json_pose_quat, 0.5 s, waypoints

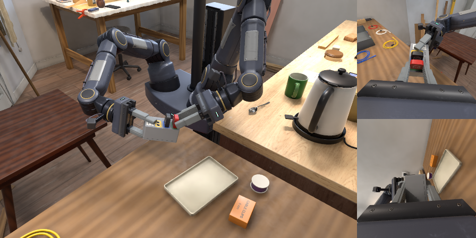R 497 313 168, -34 93 -12, 23 -4 -97, 45. L 430 362 191, 76 -50 -42, -58 -80 -11, 31. Camera 841 798 641, -55 -59 -60, -73 68 0
{"right": {"position": [0.497, 0.313, 0.168], "rotation": [0.663, -0.720, -0.201, 0.048], "gripper": 0.045}, "left": {"position": [0.430, 0.362, 0.191], "rotation": [0.122, 0.792, -0.288, 0.524], "gripper": 0.031}}

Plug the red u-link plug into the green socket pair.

{"right": {"position": [0.495, 0.314, 0.177], "rotation": [0.681, -0.704, -0.192, 0.060], "gripper": 0.035}, "left": {"position": [0.431, 0.363, 0.181], "rotation": [0.122, 0.799, -0.289, 0.513], "gripper": 0.000}}
